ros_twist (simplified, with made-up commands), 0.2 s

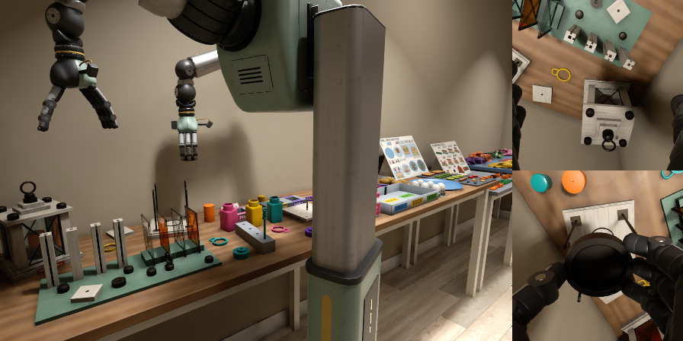R 540 -111 288, -1 1 -100, -75 67 1, 53, tips 0 -35 145, 23 30 146, 0 36 147, -23 28 146. L 453 303 420, -1 0 -100, 0 100 0, 126, tips 0 76 145, 23 -74 147, 0 -74 147, -23 -74 147. Base. Camera -316 624 426, 58 -79 -18, -81 -59 -2

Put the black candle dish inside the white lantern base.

right_twist: {linear: {x: 0.111, y: 0.140, z: -0.191}, angular: {x: -0.02, y: -0.01, z: 0.15}}
right_gripper: {position: 0.039}
right_thumb: {thumb_x: 0.000, thumb_y: 0.000, thumb_z: 0.000}
right_index: {index_x: 0.000, index_y: 0.000, index_z: 0.000}
right_middle: {middle_x: 0.000, middle_y: 0.000, middle_z: 0.000}
right_ring: {ring_x: 0.000, ring_y: 0.000, ring_z: 0.000}
left_twist: {linear: {x: 0.000, y: 0.002, z: 0.000}, angular: {x: 0.00, y: 0.00, z: 0.00}}
left_gripper: {position: 0.126}
left_thumb: {thumb_x: 0.000, thumb_y: 0.000, thumb_z: 0.000}
left_index: {index_x: 0.000, index_y: 0.000, index_z: 0.000}
left_middle: {middle_x: 0.000, middle_y: 0.000, middle_z: 0.000}
left_ring: {ring_x: 0.000, ring_y: 0.000, ring_z: 0.000}
cmd_vel: {linear: {x: 0.000, y: 0.000}, angular: {z: 0.00}}
